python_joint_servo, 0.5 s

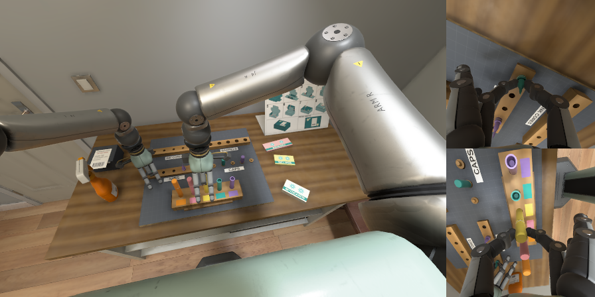R joints 105 10 -110 107 -68 11 10, 434 6 183, -3 1 -100, -100 6 4, 12, tips 0 -15 144, 23 91 138, 0 15 146, -23 91 139. L joints 94 32 -125 80 -59 12 -20, 577 254 58, -5 -3 -100, 93 35 -6, 7, tips 0 14 144, 23 -88 140, 0 -10 146, -23 -78 145. Torso joints 841. Base. Camera 132 -12 713, 62 -11 -78, -17 -98 0
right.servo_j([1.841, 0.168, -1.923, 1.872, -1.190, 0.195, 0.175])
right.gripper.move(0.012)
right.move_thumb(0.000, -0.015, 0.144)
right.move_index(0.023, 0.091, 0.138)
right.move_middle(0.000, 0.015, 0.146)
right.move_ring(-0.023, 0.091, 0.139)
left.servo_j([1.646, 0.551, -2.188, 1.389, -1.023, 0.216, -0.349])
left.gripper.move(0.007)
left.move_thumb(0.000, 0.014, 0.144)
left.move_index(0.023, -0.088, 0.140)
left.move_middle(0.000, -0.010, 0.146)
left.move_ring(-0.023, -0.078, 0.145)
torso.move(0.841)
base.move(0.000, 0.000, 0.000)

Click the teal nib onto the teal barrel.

right.servo_j([1.844, 0.168, -1.920, 1.873, -1.191, 0.197, 0.177])
right.gripper.move(0.001)
right.move_thumb(0.000, -0.005, 0.140)
right.move_index(0.023, 0.081, 0.144)
right.move_middle(0.000, -0.002, 0.139)
right.move_ring(-0.023, 0.088, 0.140)
left.gripper.move(0.000)
left.move_thumb(0.000, 0.000, 0.138)
left.move_index(0.023, -0.089, 0.140)
left.move_middle(0.000, 0.012, 0.135)
left.move_ring(-0.023, -0.079, 0.144)
